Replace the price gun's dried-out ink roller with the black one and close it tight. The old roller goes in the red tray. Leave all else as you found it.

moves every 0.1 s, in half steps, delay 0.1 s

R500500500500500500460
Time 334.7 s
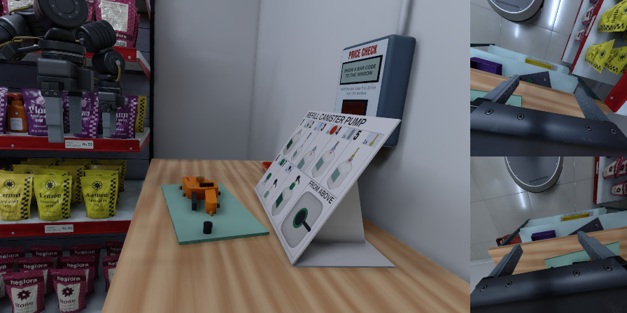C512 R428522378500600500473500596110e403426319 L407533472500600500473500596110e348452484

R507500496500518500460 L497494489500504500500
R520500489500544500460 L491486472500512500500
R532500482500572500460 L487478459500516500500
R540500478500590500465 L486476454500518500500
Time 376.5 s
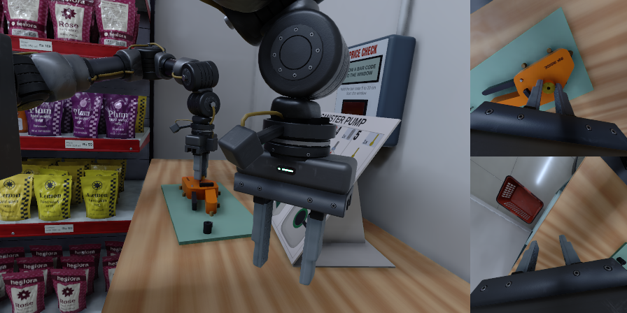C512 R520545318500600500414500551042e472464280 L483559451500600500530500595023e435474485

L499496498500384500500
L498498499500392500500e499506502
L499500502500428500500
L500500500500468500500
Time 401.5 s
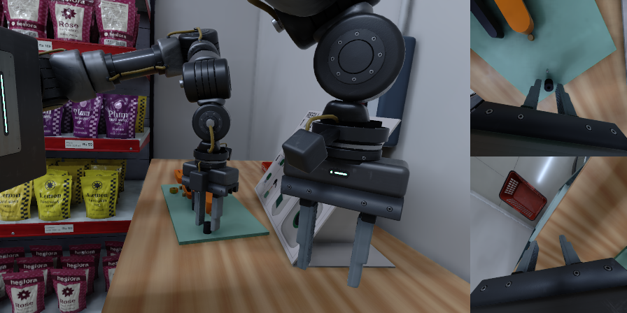C512 R533545318500600500414500551042e484464281 L494566385500600500584500446029e481471439

hold
L500500500
hold
hold
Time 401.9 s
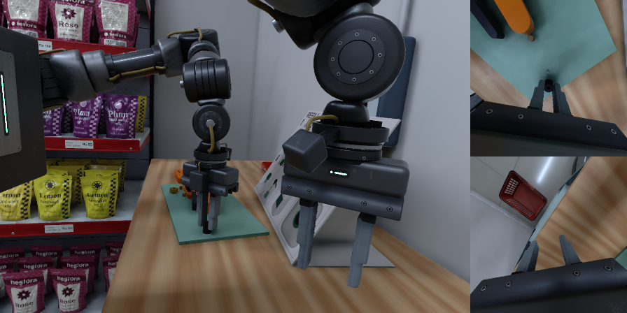C512 R533545318500600500414500551042e484464281 L494566386500600500584500446016e481471439

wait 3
L500480500e494482498
L499460502e487464500
L496438513
L490434533
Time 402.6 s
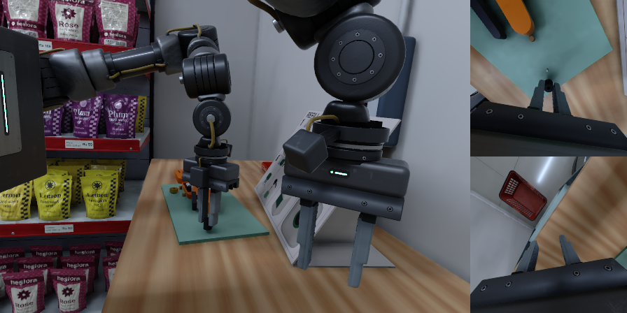C512 R533546318500600500414500551042e484464281 L494563386500600500584500446016e479467439

L483452564
L475478591
L471494606
L471498606
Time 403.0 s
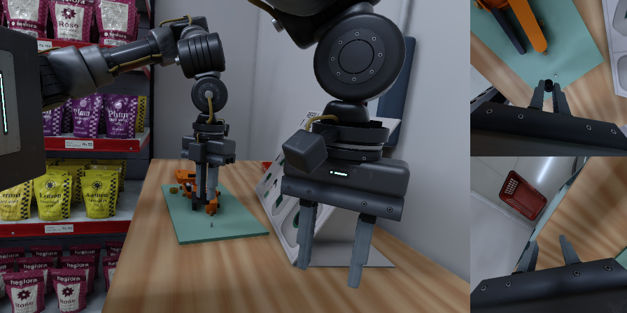C512 R533546318500600500414500551042e484464281 L491554397500600500584500446016e472461451

L471500604e439506586
L472500602e434506583
L471500604
L471500604
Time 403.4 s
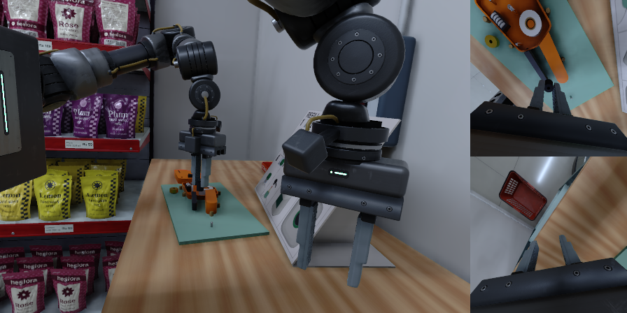C512 R533546318500600500414500551042e484464281 L485553420500600499584500446016e456464473

L471500606
L471500606
L471498604502500501500
L472500600e422526552
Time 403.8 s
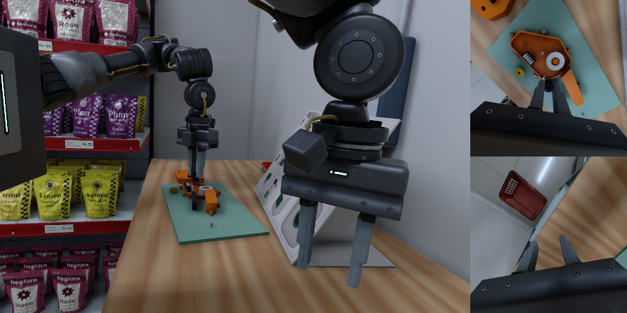C512 R533546318500600500414500551042e484464281 L480553441500600499584500446016e440470488

L477502585
L481506565
L489506538
hold
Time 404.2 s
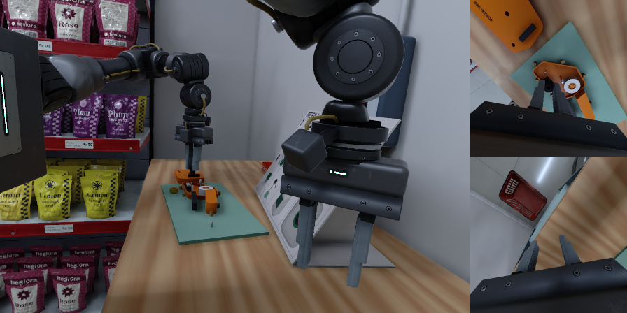C512 R532545318500600500414500551042e484464281 L476554456500600499584500445016e431474494

hold
hold
hold
L500500500
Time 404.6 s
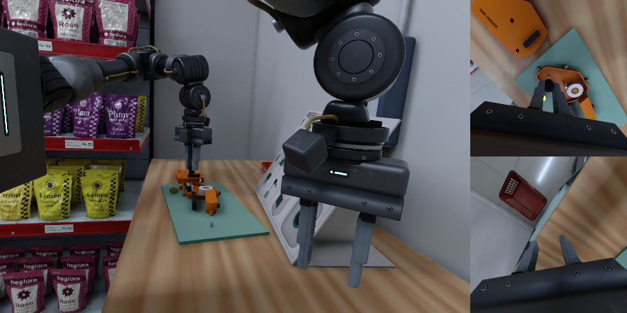C512 R533546318500600500414500551042e484464281 L475554458500600500584500446016e430475495

hold
L500514500
L501536498
L500542500
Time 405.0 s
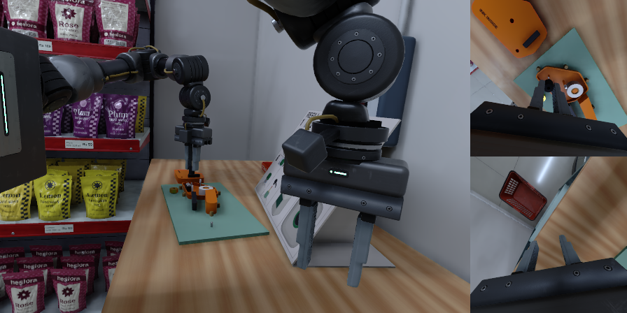C512 R533545318500600500414500551042e484464281 L475555458500600500584500446016e430475495

L500526500
L500508500
hold
hold
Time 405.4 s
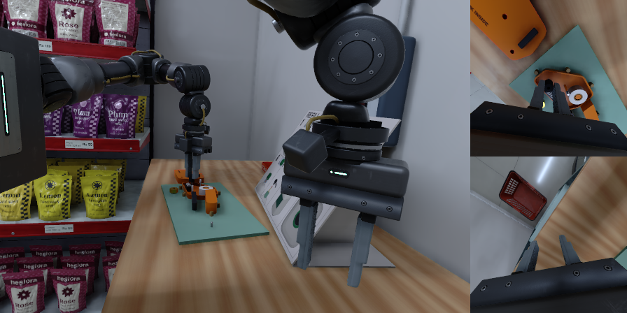C512 R533546318500600500414500551042e484464281 L475561458499600500584500446016e431478495

L500502500
L500506500
L498510499
L498512499
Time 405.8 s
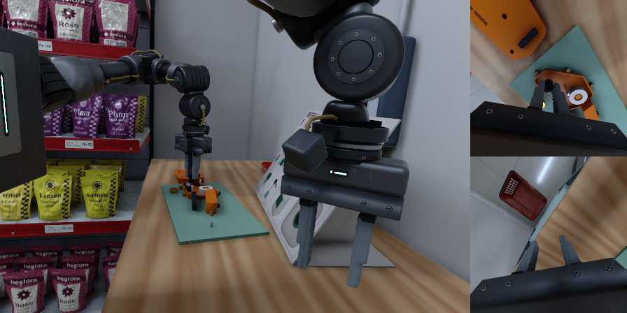C512 R533546318500600500414500551042e484464281 L475562458500600500584500446016e431478495

L498512499
L500512500
L500512500
L500512500
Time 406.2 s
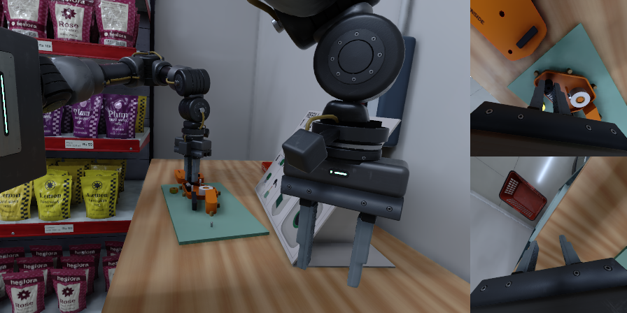C512 R533545318500600500414500551042e484464281 L475564458500600500584500446016e431479496

L500510500
hold
hold
hold
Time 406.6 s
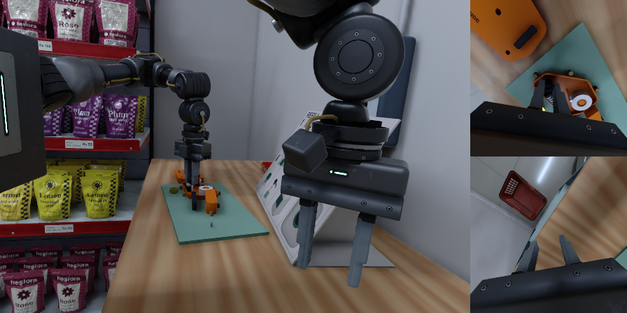C512 R533545318500600500414500551042e484464281 L475566458500600500584500446016e432480496

L500500500500500500512
hold
hold
hold
hold
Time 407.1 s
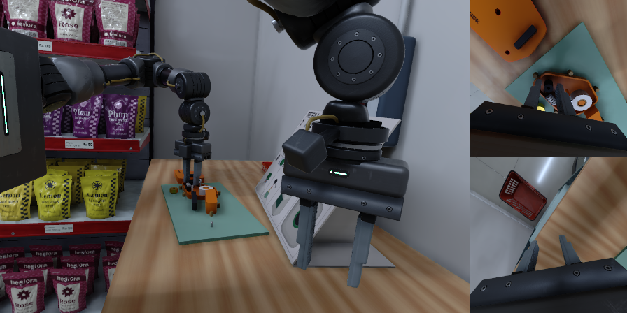C512 R533545318500600500414500551042e484464281 L475566458500600500584500446028e432480496

hold
L501480498
L500462500500502500500
L499454512500516500500e482480503
L496462526500530500500e475486507
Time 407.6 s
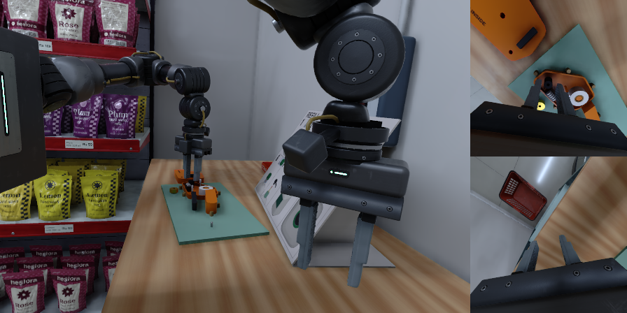C512 R533546318500600500414500551042e484464281 L475561458500600500583500444028e431479496

L496476541500538500500
L495490551500538500500
L496498557500540500500e469508512
L497500560500540500500e470500510
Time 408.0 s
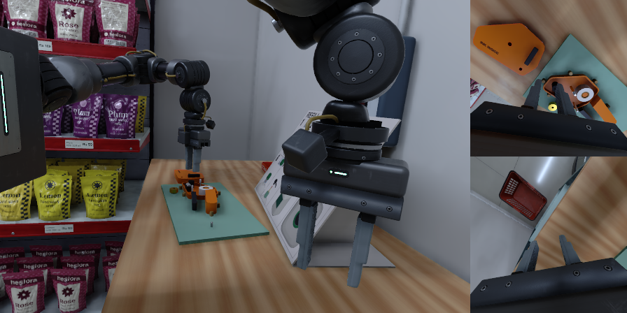C512 R533546318500600500414500551042e484464281 L474557466500600500567500426028e425478498

L498502558500540500500e473494507
L496504555500538500500e475500507
L496512543502536501500
L498520529502532501500
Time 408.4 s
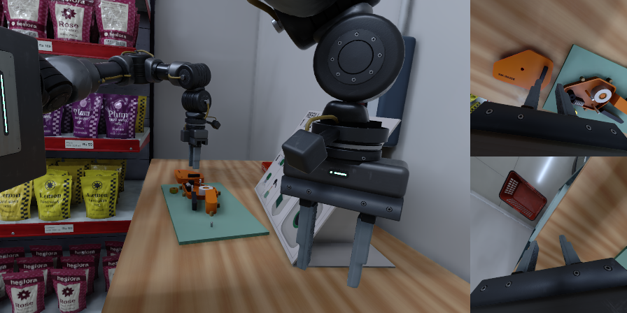C512 R533546318500600500414500551042e484464281 L474558478500600499545500411028e420478499

L498520514502520501500
L501510504501508498500
L500502500
hold
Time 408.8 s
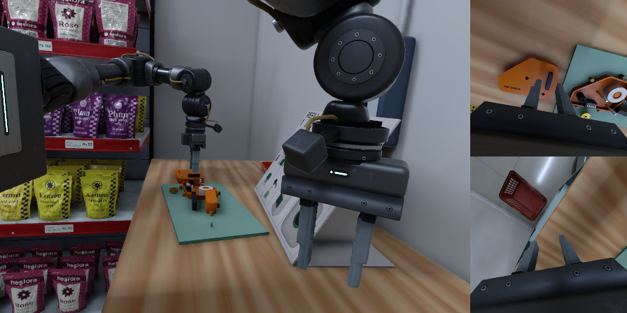C512 R533546318500600500414500551042e484464281 L474561480500600500534500406028e419480500

hold
hold
L500516500
L498532499
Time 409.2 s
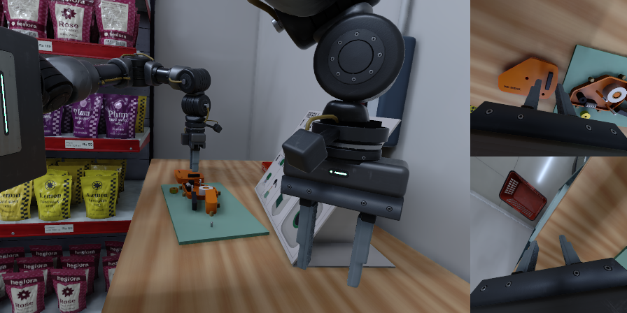C512 R533545318500600500414500551042e484464281 L474561480500600500534500406028e418480500

L498532499
L500520500
hold
hold
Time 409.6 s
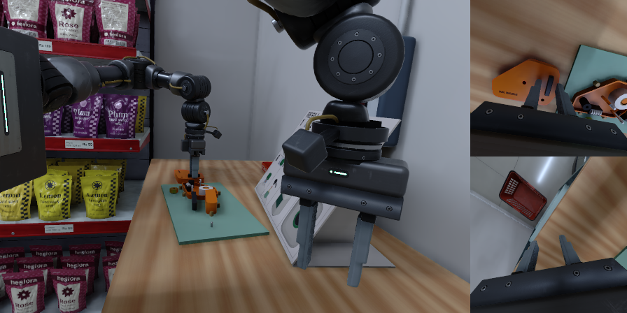C512 R533545318500600500414500551042e484464281 L474566480500600500534500406028e419482500

hold
L500500500500500500479
hold
hold
hold
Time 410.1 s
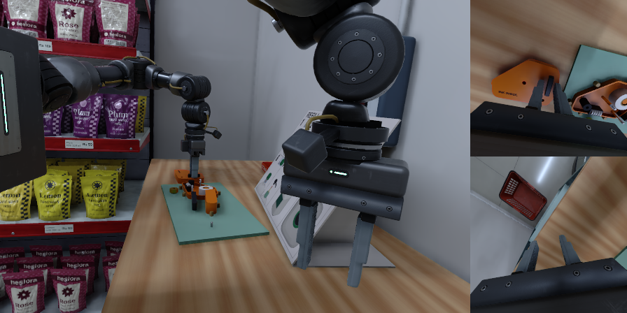C512 R533545318500600500414500551042e484464281 L474566480500600500534500406009e419482500

hold
hold
L499500498500500500497
hold
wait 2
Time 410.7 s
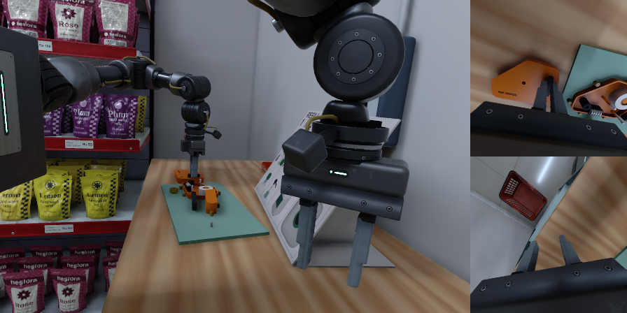C512 R533545318500600500414500551042e484464281 L474566480500600500534500406008e419482500

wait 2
L500470500
L501440498e495476496
L505418491e499452489
L507420475e510434480
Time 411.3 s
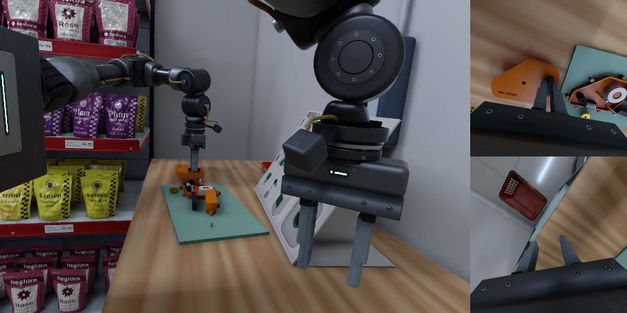C512 R533545318500600500414500551042e484464281 L474557480500600500534500406008e418478500

L520444446e531434472
L531474417e554442464
L538496401
L539500397
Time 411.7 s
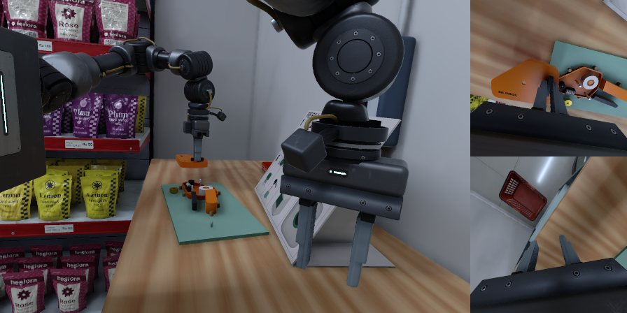C512 R533545318500600500414500551042e484464281 L479550466500600501534501406008e427466493

L538502394
L537502396
L534510406
L529520423e564504461
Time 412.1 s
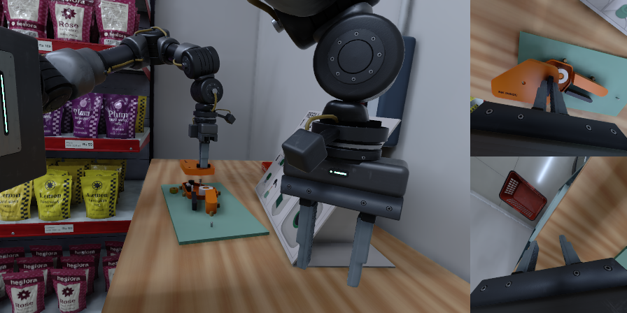C512 R533545318500600500414500551042e484464281 L486550446500600501534501406008e442461483

L518528453e544518478
L508530481
L501524498
L500516500
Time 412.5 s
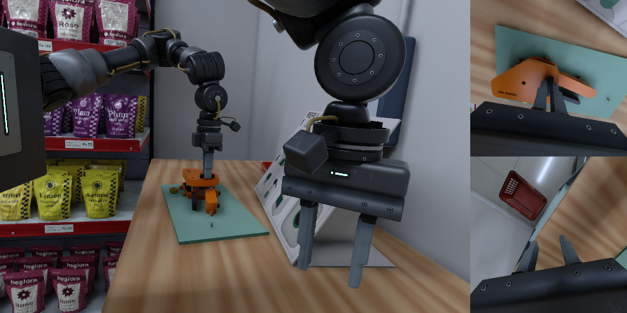C512 R533546318500600500414500551042e484464281 L488555440500600500534500406008e448463480

L498508499
hold
L500500500
hold
hold
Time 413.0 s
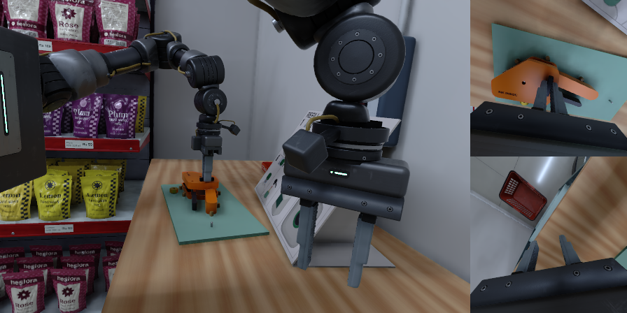C512 R533545318500600500414500551042e484464281 L488557440500600500534500406008e449465480

L500500500
L500502500
L500506500
L500508500
L498510499
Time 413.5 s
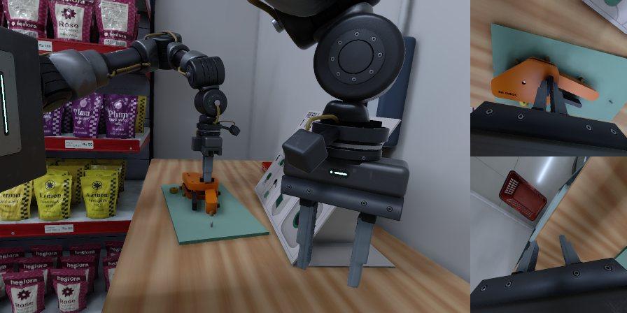C512 R533545318500600500414500551042e484464281 L488558440500600500534500406008e449465480

L498510499
L498508499
L500508500
L500508500e506518502
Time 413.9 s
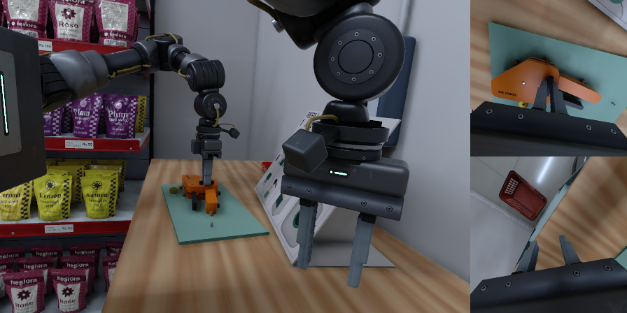C512 R533545318500600500414500551042e484464281 L488560440500600500534500406008e449466480

L500510500e505522506
L500508500e503518505
hold
hold
